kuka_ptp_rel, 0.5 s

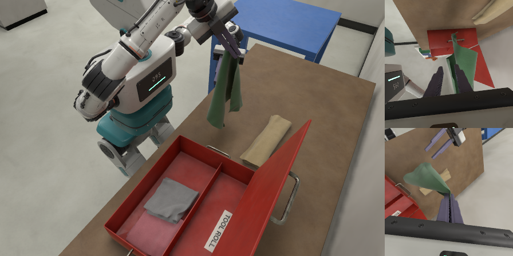R joints 140 12 -80 68 121 -88 -74, 429 64 447, 37 45 -81, 48 66 58, 2. L joints 86 101 -76 134 157 -44 -63, 344 163 224, 29 -92 -27, 95 30 1, 32. Torso joints 287. Base. Camera 711 -583 904, -36 54 -76, 82 57 1

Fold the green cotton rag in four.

R: PTP_REL {A1 -0.02, A2 -0.03, A3 -0.01, A4 -0.05, A5 -0.01, A6 0.00, A7 -0.03}
R: GRIP(5.2)
